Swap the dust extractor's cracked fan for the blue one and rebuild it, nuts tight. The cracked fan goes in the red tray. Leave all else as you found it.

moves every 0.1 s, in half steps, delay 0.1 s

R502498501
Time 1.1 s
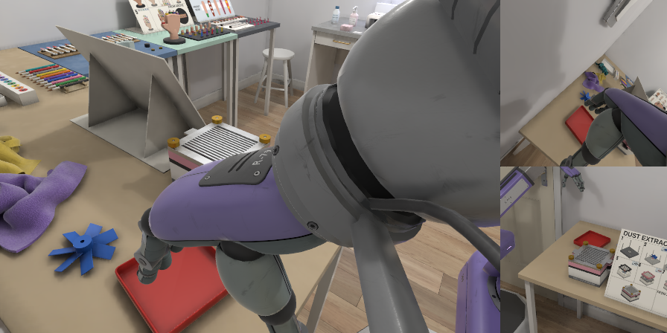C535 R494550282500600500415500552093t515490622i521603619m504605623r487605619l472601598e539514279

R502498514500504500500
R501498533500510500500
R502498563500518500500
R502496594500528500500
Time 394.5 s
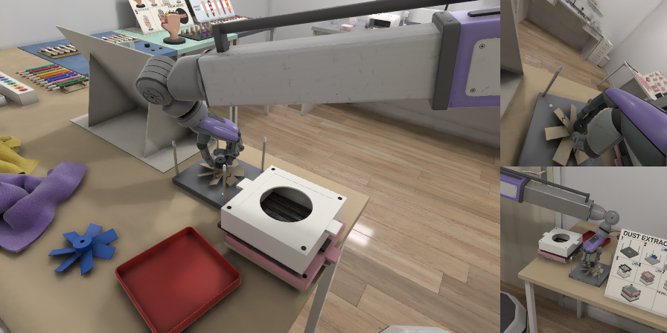C535 R487598396500600500591500540023t516529622i524566623m506567622r492531578l482532570e486542373

Rt500499500i500496500m500496500
Ri500496500m500501500
Rt501507498i499498499m500497499r500500499
Rt501516495i499494498m500493497r500499496l501499497
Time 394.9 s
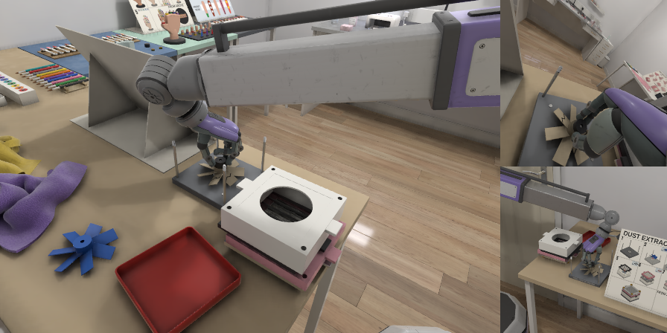C535 R487598396500600500591500540021t515528622i524563623m506565623r492531578l482532570e486542373

R503498501500498500500t501518494i499493498m500492497l502499496
R503498501500464500500t501514495i499493498r500499496
R503498501500420500500t501514495i499493498r500499496l502500496
R503498501501396502500t501515495i499492498m499492497r500499496l501499496
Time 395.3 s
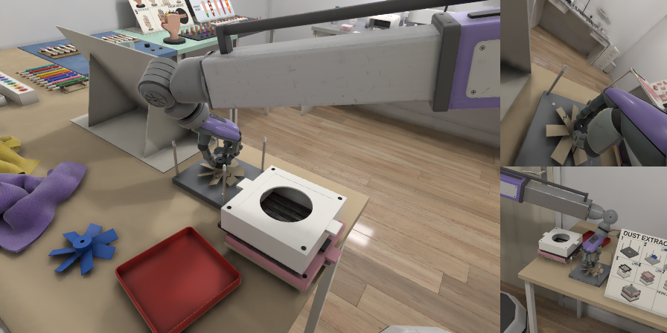C535 R487598396500600500582500557018t516531621i524563623m507564622r492530574l483531566e488542371

R503498501501390502500t501518494m499491497r500499496
R503496501501388502500t501520493i498491498r500499496l501499496
R503498501501388502500i498491498m500491497r500499496
R503498501501388502500r500499496l501500497
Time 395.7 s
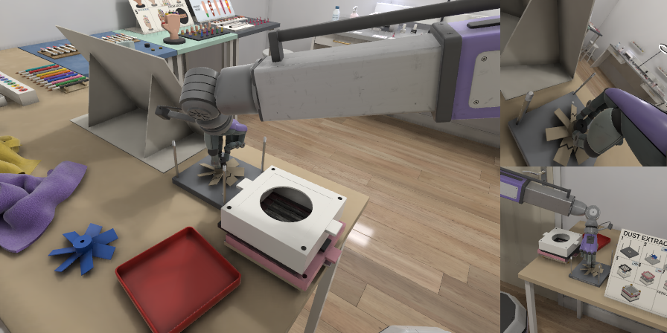C535 R487598396501600499517500599017t516531622i524563623m506563622r492529570l484530561e506541361

R503498501499388503500r500499496
R503498501499392503500
R503498501499398503500m499490496r500500496l500501499
R503498501499404503500
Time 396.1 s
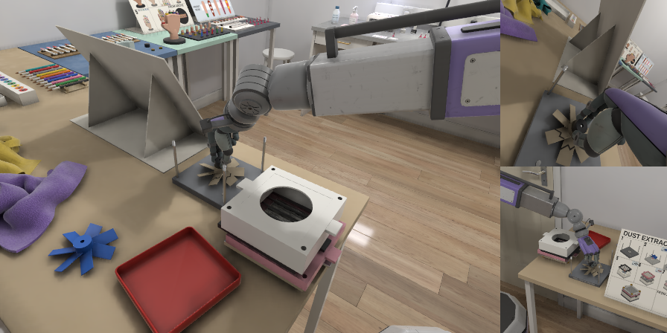C535 R487598396501600500441501581017t516531622i524563623m506564623r492528567l484530558e526540365

R503498501499408503500
R504498502499410503500
R502498503498406501500
R501498502498402501500
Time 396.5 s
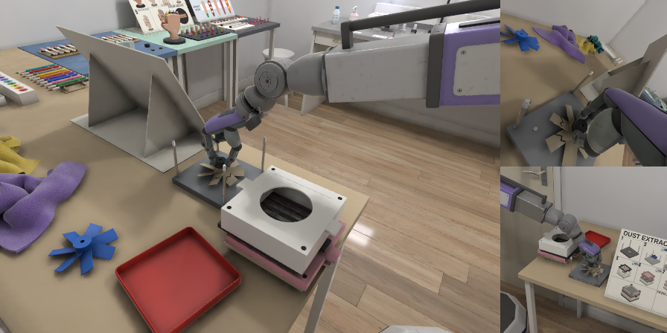C535 R487598396501600501403501526017t516532622i524563623m506564623r493528565l483531557e535540378

R501498502497396502500
R501498502497390502500
R501498502497388502500
R500498500497390499500
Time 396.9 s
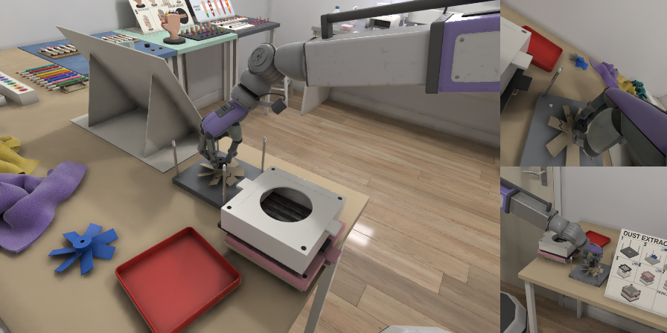C535 R487598396500600501413501452017t516531622i523563623m505564623r493528565l483531557e531541396

R500498500497390499500
R500498500497388499500t499519493i499490497r499501498l501500500
R500498500496388498500
R500498500498392497500
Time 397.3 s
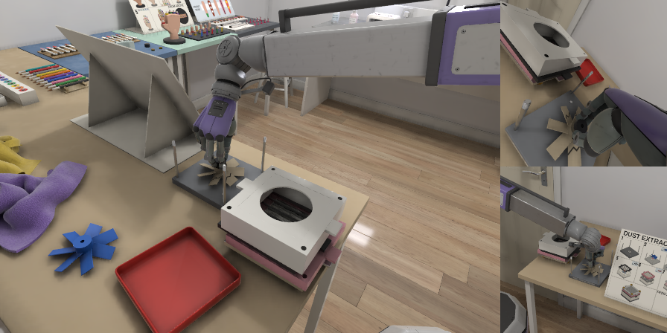C535 R487598396499600501486501401017t515531622i524562622m506563623r492529564l483531557e508542410

R500498500499426498500
R500498500499468498500
hold
hold
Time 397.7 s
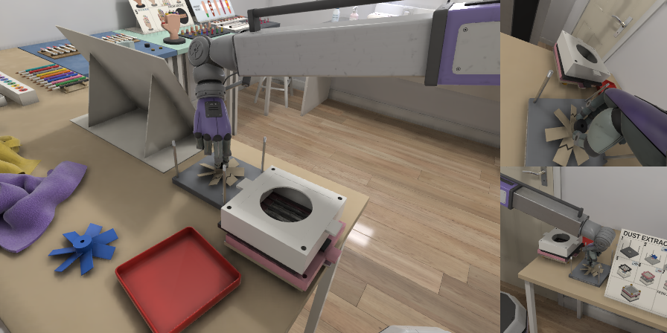C535 R487598397500600500519500402017t515531622i524562622m506563623r492529564l483531557e499542409

R500496500500504500500t500512496i499494499m500494498r500500499l500500501
R502496499500514500500t500502500i500499500m500499500r500500499l500500501
R502496499500550500500t500499500i500501500m500501500r499500500l501500500
R502496499500588500500r499500500l501500500
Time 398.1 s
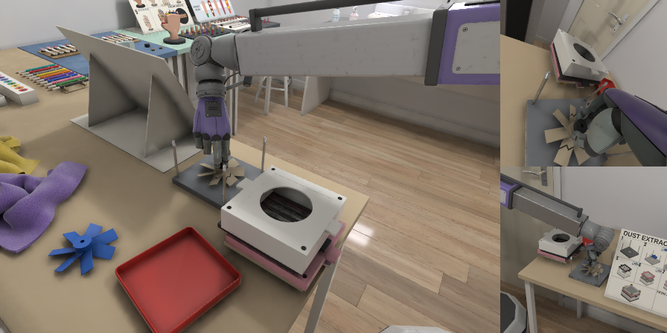C535 R487598396500600500510500400019t515530622i525563623m506564623r492529564l483531557e500542410

R502496499500606500500t500500499i500501500r500500499
R503496501501610502500t501500500i500501500m500501500r500500499
R503496501499610503500t501497500i500503500m500504500
R504498500499612503500t501495500i500505500m500505500r500501504l500501504
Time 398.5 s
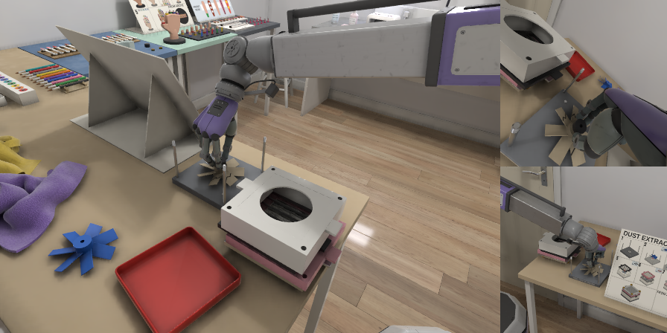C535 R487598396501600500438501421022t514528622i525565623m506565623r492529564l483531556e517541407

R504498500501610502500i499504500r500501506l500500505
R503498498503610501500t500498500i499503500l500501509
R502496499503606501500m501501500r500500506l500500505
R502496499504602502500t500501500i500501500r499500505l500501508
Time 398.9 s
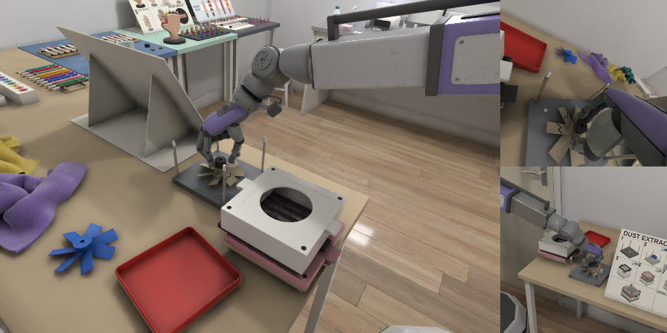C535 R487598396502600499401501490031t515524622i524570623m506570623r492530571l483531563e533541392

R503496501504598502500r499500504
R502498499503592501500r499501503l500501505
R501498497503590501500r500501502
R500498500503594501500l500501502
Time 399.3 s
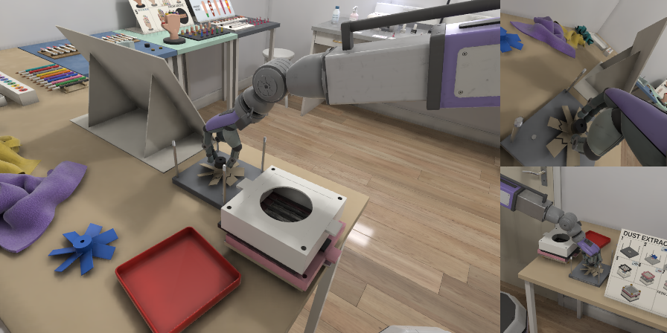C535 R487598396501600498418501557031t515524622i524570623m507570623r491530577l482532569e534540375

R501496502504600500500r500501501
R501496502503606498500
R499498503503610498500
R499498503503610498500l500500501
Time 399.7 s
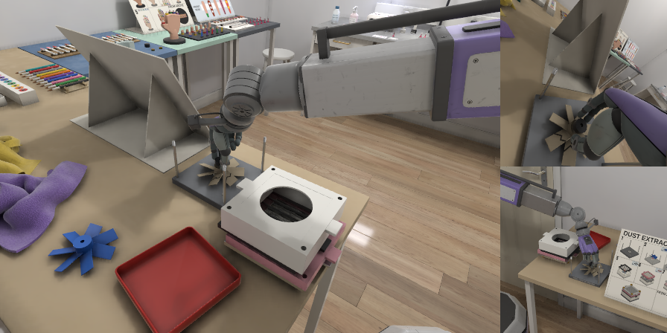C535 R487598396499600499477501597031t515524622i524570623m507570623r491532579l482532570e523540363

R501496502502610496500
R500496500501610497500
R501500502501612497500
R501500502501610497500
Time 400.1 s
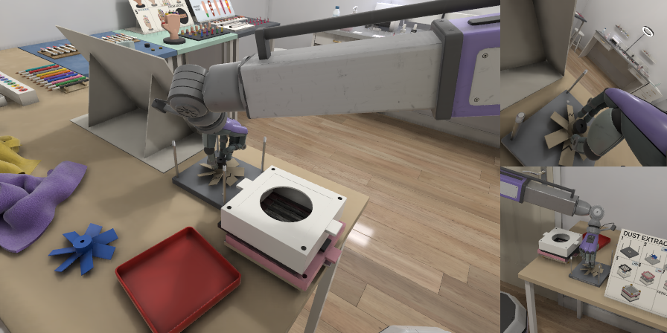C535 R487598396498600500555501584031t515524622i524570623m507570623r491532579l482532571e501541362

R501498502498600497500
R503496501498562497500
R503496501
R503496501499504498500
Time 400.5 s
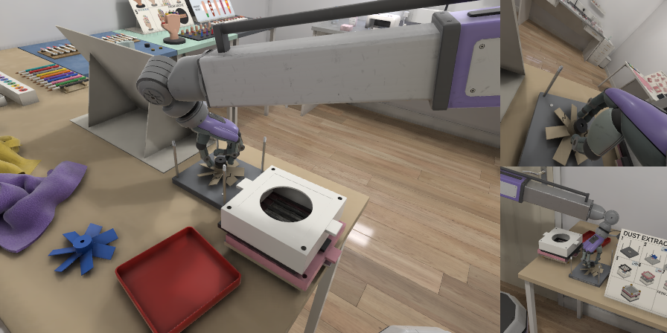C535 R487598396500600500591500541031t515524622i524570623m507570623r491532579l482532571e487542373

hold
hold
Rt500503500i500499500m500498500
Rt500505500i500496500m500495500
R503498501t500505500
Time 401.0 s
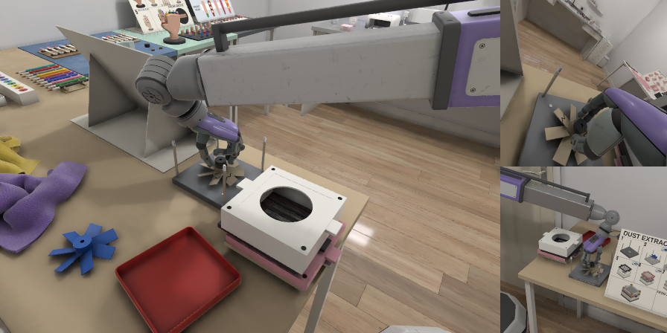C535 R487598396500600500592500540029t515526622i524570623m507569623r491532579l482532571e486542373

Rt500505500i500496500m500495500
Rt500505500i500496500m500495500
Rt500499500i500496500m500495500
Ri500495500m499500500
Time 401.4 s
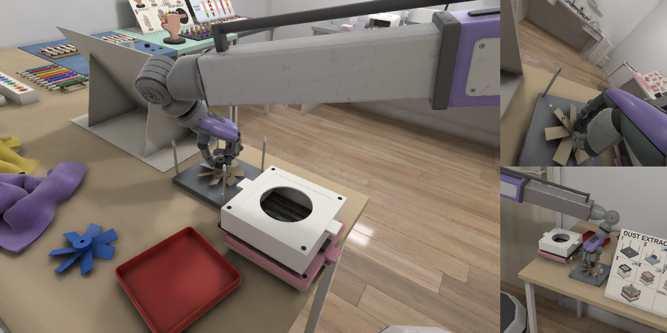C535 R487598396500600500592500540021t515529623i524565623m507565623r491532579l482532571e486542373

Rt501508497i499498499m499497498r500499499l501500500
Rt502517495i499495499m499493497r500499496l501500497
Rt502521493i498492498m500490496l502499496
R503498501500490500500t501516495i499492498m500492497r500499496
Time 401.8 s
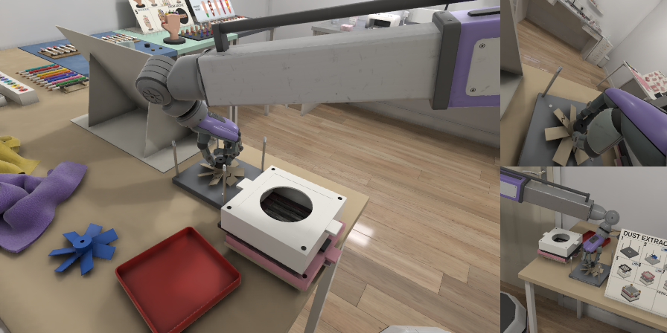C535 R487598396500600500592500540019t515530622i524564623m506563623r491531578l482532570e486542373

R503498501500450500500r500499496l502499496
R503498501501410502500r500499496l501499496
R503498501501392502500t502515495r500499496l501499496
R503498501500390500500t502517494i499491498m500491497r500499496l501499496
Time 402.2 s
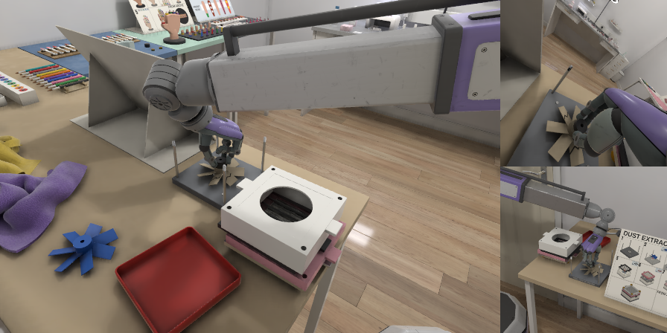C535 R487598396500600500573500569018t515531622i524564623m506563623r492530573l483531564e493542367

R503498501500390500500t502519493i498490497r500499496l501500497
R503498501499388503500t502521492i498489497m500490496r500499496l501500497
R501498502499388503500r500499496
R503498501499390503500r500499496l500501498
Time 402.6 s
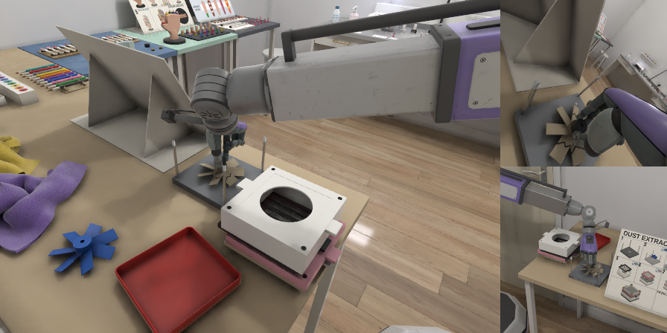C535 R487598396501600499500501600017t515531622i523563623m506562623r492529569l484530560e513541361

R503498501499396503500m499490496r500500496
R502498499499400503500
R502498499499406503500
R503498501499410503500r500500497
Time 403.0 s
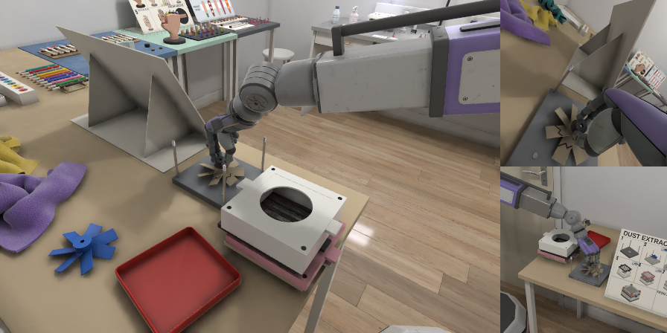C535 R487598396502600500430501572017t515531622i523564623m506562623r492528566l483531557e530540369

R501498502498410504500
R501498502497404502500
R500498500497400502500
R500498500497394502500
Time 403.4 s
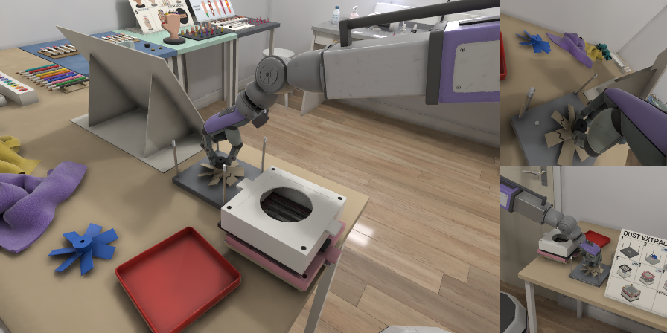C535 R487598396501600501401501512017t515531622i523564623m506562623r492528565l483531557e535540383

R500498500497392502500
R500498500496388500500
R502498499497388499500
R502498499497386499500
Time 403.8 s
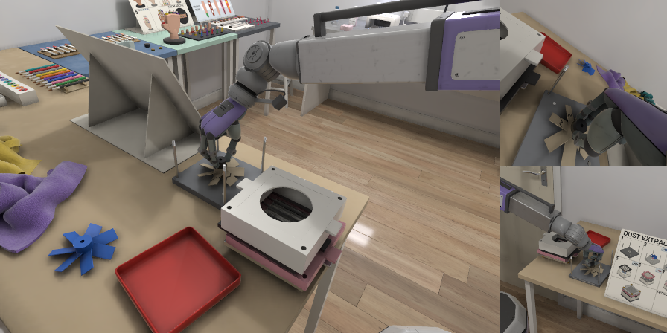C535 R487598396500600501421501439017t515531622i523564623m506562623r492528565l483531557e526541401

R502498499496388498500
R500498500498388497500
R502498499499400498500
R502498499499440498500
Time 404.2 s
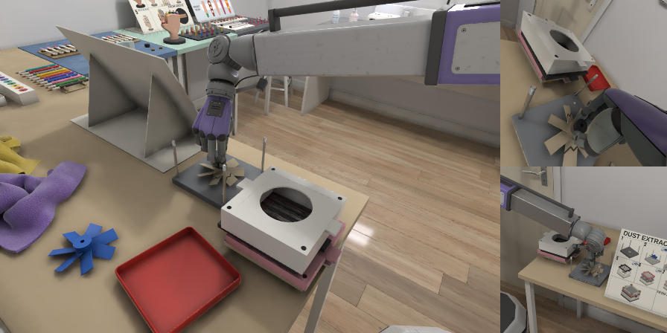C535 R487598396499600501492501400017t515531622i523564623m506562623r492528565l483531557e506542410

R502498499498478497500
hold
R503498501
Rt500515495i499492498m500494498l501500500
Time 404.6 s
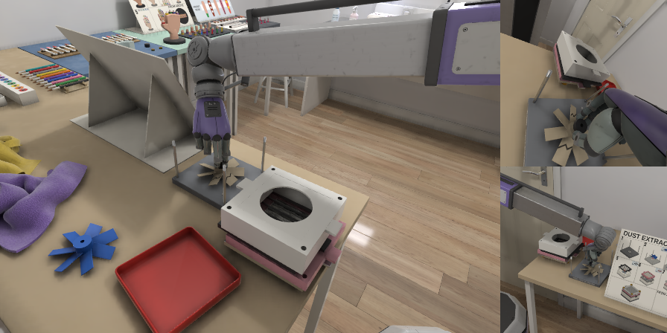C535 R487598396500600500519500402017t515531622i523564623m506562623r492528565l483531557e499542409

R503496501500504500500t500504499i500498500m500498500r500500499l501500500
R502496499500518500500t500499500i500501500m500501500r500500501l500500501
R502496499500554500500r500500501l500500501
R503496501501590502500t500500499i500501499m500501499r499500500
